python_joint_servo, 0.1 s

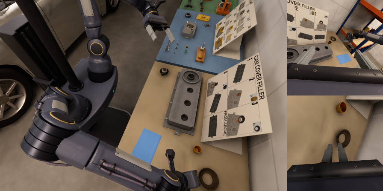R joints 17 44 6 69 6 41 40, 674 -288 90, 47 33 -82, 74 36 57, 14. L joints 19 -10 -1 119 65 56 97, 427 198 325, 65 -71 -29, -58 -70 42, 110. Torso joints 501. Base. Camera 524 -397 739, -17 53 -83, 95 31 0
right.servo_j([0.305, 0.772, 0.112, 1.198, 0.099, 0.707, 0.696])
right.gripper.move(0.014)
left.servo_j([0.332, -0.177, -0.014, 2.083, 1.133, 0.973, 1.695])
left.gripper.move(0.110)
torso.move(0.501)
base.move(0.000, 0.000, 0.000)

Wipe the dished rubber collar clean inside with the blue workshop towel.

right.servo_j([0.267, 0.898, 0.078, 1.044, 0.044, 0.733, 0.670])
left.servo_j([0.332, -0.178, -0.015, 2.083, 1.133, 0.975, 1.695])
base.move(0.000, 0.000, 0.001)
